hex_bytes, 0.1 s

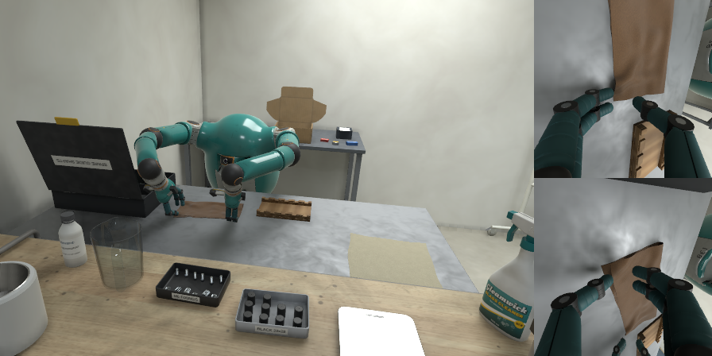R -321 585 1184, 23 84 50, 14 -54 83, 26, tips 0 -22 145, 12 21 146, -12 21 147. L -102 585 1160, -2 84 54, 14 -53 84, 26, tips 0 22 145, 12 -21 146, -12 -21 147. Base. Camera 621, 1 36 93, 100 -3 0

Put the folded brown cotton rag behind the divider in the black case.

7F97E87D58247FD7F8CA88008008008008008008008008007FA7EA7D08267FF801CBC800800800800800800800800800800800800
